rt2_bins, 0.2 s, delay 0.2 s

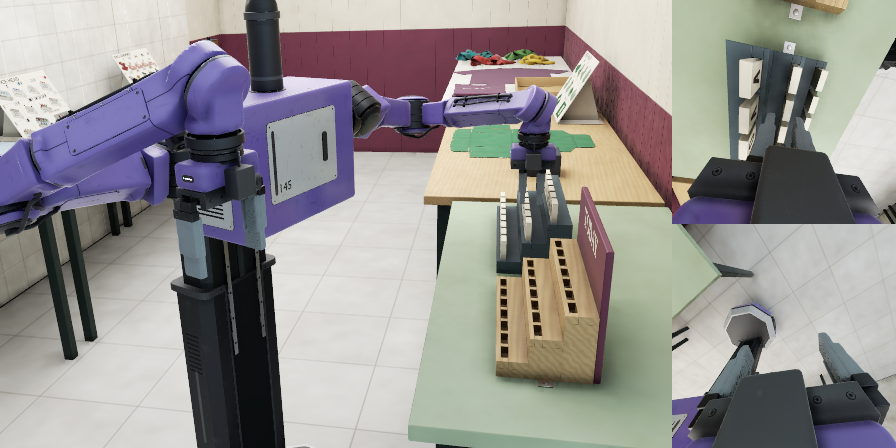R 328 -408 330, 0 0 -100, 0 -100 0, 94. L 385 493 154, 1 0 -100, -92 -40 -1, 26. Base. Camera 908 -958 648, -56 75 -34, 81 58 -4

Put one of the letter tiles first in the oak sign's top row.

0 128 128 128 128 128 128 0 128 126 116 128 128 128 184 128 128 128
